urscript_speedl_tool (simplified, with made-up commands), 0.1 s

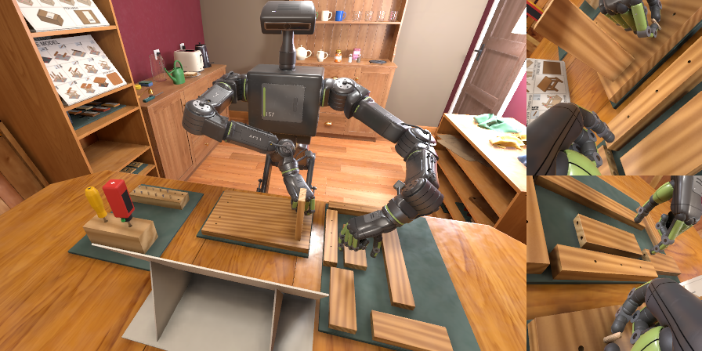R 125 588 650, -5 99 -12, 54 -7 -84, 4, tips 18 33 106, 19 59 107, 7 45 63, -10 43 56, -22 42 51. L 256 557 465, -4 99 -16, 97 0 -24, 46, tips 15 -5 125, 15 -88 125, 6 -44 74, -10 -40 66, -22 -40 59. Base. Camera 1397, 0 56 83, 100 0 0

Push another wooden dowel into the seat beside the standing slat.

right: speedl(in_tool([0.000, 0.000, 0.000, 0.00, 0.00, 0.00]), a=5)
right: rq_move(244)
right: set_thumb([0.000, 0.000, 0.000])
right: set_index([0.000, 0.000, 0.000])
right: set_middle([0.000, -0.010, 0.031])
right: set_ring([0.002, -0.017, 0.025])
right: set_little([-0.004, -0.010, 0.010])
left: speedl(in_tool([0.000, 0.000, 0.000, 0.00, 0.00, 0.00]), a=5)
left: rq_move(133)
left: set_thumb([0.000, 0.000, 0.000])
left: set_index([0.000, 0.000, 0.000])
left: set_middle([0.000, 0.000, 0.000])
left: set_ring([0.000, 0.000, 0.000])
left: set_little([0.000, 0.000, 0.000])
set_base([0.000, 0.000, 0.00])
